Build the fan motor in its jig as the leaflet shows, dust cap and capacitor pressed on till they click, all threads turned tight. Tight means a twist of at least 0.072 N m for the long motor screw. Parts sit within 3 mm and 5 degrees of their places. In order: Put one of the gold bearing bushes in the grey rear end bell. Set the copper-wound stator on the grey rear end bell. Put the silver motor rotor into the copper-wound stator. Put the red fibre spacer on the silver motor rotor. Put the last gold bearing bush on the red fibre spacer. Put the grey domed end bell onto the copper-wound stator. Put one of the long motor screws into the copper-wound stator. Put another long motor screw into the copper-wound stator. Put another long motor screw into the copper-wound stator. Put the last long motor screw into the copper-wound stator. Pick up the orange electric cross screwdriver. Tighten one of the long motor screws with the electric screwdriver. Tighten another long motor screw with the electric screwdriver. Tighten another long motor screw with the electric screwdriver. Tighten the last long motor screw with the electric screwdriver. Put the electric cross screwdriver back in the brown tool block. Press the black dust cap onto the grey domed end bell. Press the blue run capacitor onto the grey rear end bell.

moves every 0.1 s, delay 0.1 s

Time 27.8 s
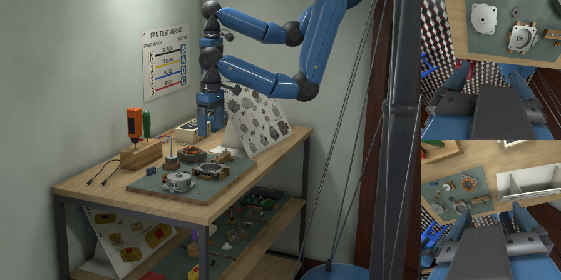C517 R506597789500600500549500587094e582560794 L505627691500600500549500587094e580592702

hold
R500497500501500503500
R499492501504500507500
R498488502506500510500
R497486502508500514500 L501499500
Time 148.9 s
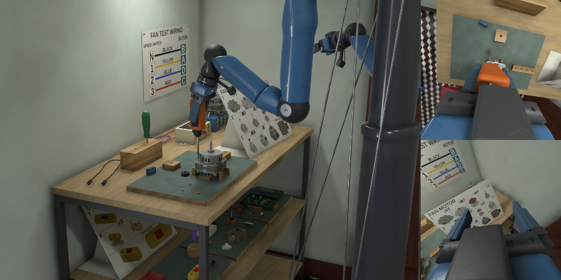C517 R609581814456542580588500548094e667600709 L492625719472595513543500591046e567601668

hold
L499512500
hold
hold
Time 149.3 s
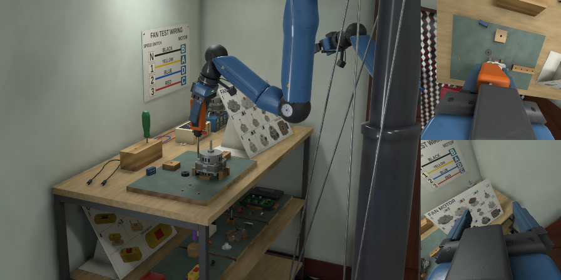C517 R609581814456542580588500548094e667600709 L492625719471595513542500591046e567601668

hold
hold
hold
hold
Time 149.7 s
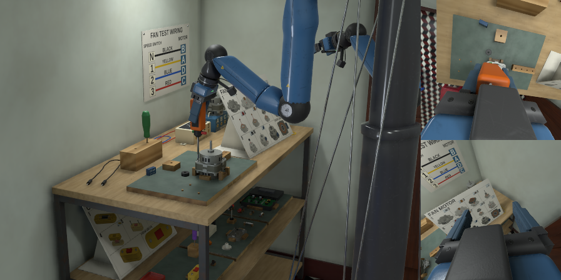C517 R609581814456542580588500548094e667601709 L492625719471595513542500591046e567602668

hold
hold
hold
hold
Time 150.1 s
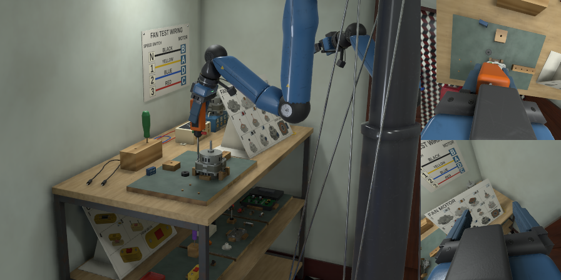C517 R609581814456542580588500548094e667601709 L492625719471595513543500591046e567602668

hold
hold
hold
hold
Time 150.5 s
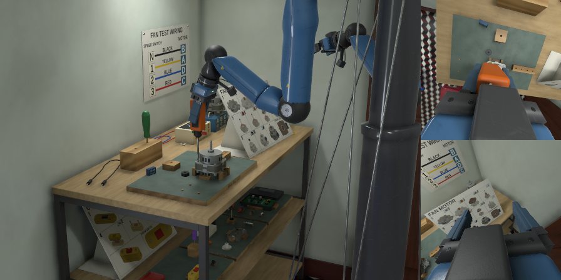C517 R609581814456542580588500548094e667601709 L492625719471595513543500591046e567602668

hold
hold
hold
hold
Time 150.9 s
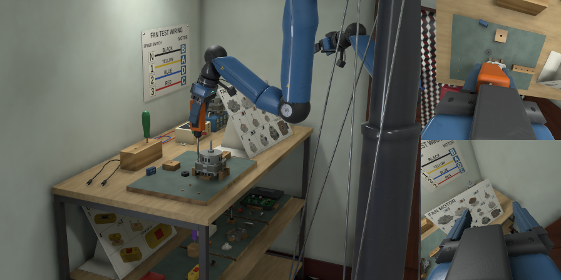C517 R609581814456542580588500548094e667601709 L492625719471595513543500591046e567602668

hold
hold
hold
hold
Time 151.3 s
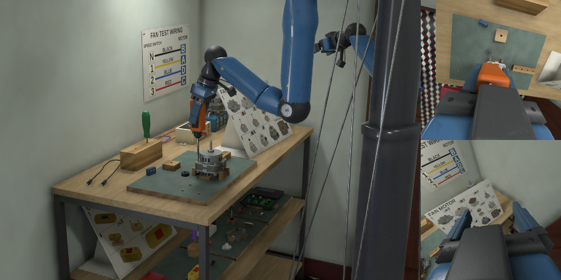C517 R609581814456542580588500548094e667601709 L492626719471595513542500591046e567602668

hold
hold
hold
hold
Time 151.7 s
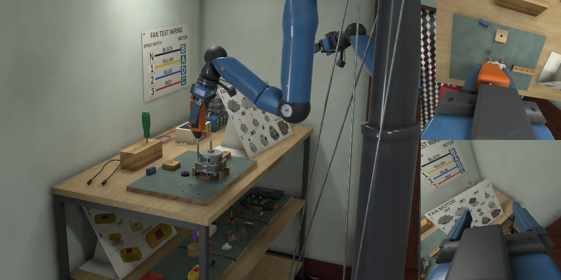C517 R609581814456542580588500548094e667601709 L492626719471595513541500591046e567602668

hold
hold
hold
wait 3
L500504500500499499500
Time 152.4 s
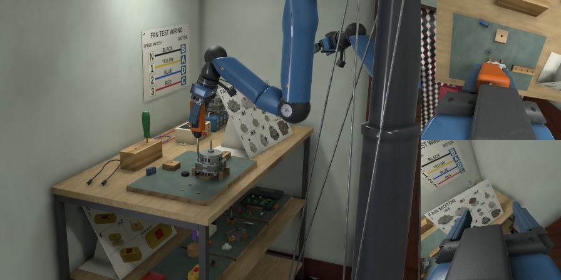C517 R609581814456542580588500548094e667601709 L492626719471595513541500591046e567602668

L500501500500496500500
L500497500
L500493500500499499500
L500488500
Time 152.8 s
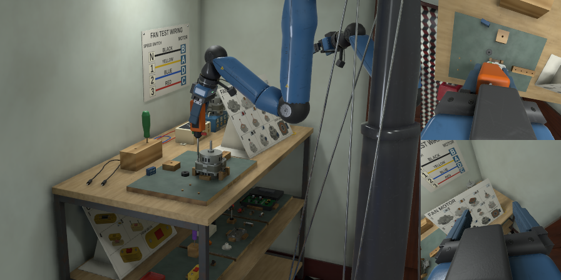C517 R609581814457542580588500548094e667601709 L492626719471595512538500593046e567602668

L501488499
L500492500
L500496500
hold
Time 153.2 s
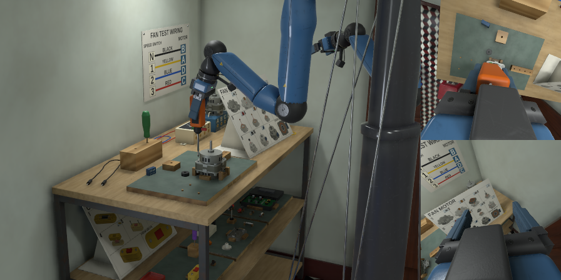C517 R609581814457542580588500548094e667601709 L492622719472595512537500593046e565602669

hold
L489500507
L477500516
L466499523500501501500
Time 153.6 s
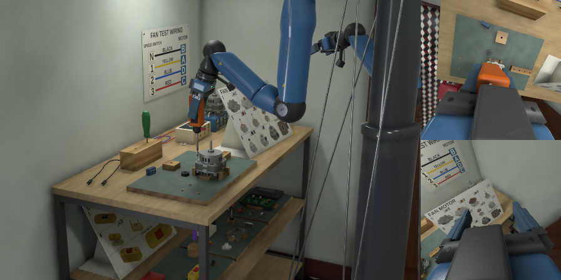C517 R609581814457542580588500548094e667601709 L490622720472595512537500593046e563602671

L459499528
L457499529500501500500
L457499529500502500500
L457499529
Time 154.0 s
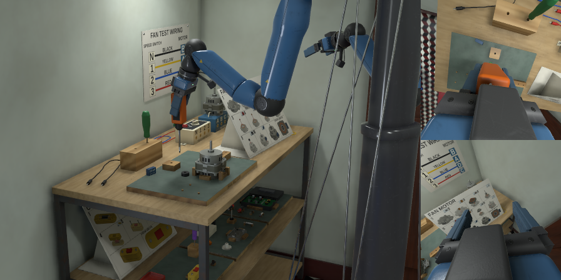C517 R609581814457542580588500548094e667601709 L473622732472595512539500592046e548599682

L457498529
L457498529501501501500
L457498529501502501500
L457498529
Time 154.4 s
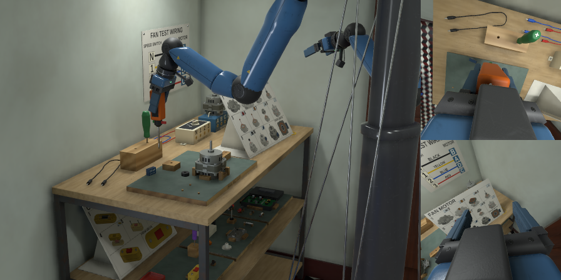C517 R609581814457542580588500548094e667601709 L453622745472595512540500591046e532591694

L459497528500501500500
L468497522
L478497515501501501500
L489498508
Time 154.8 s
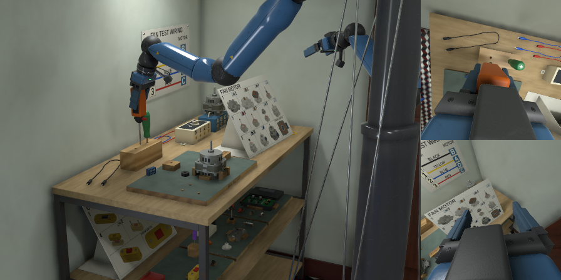C517 R608581814457542580588500548094e667601709 L436622757473595512542501591046e517578704

hold
L502498499500500500500
hold
hold
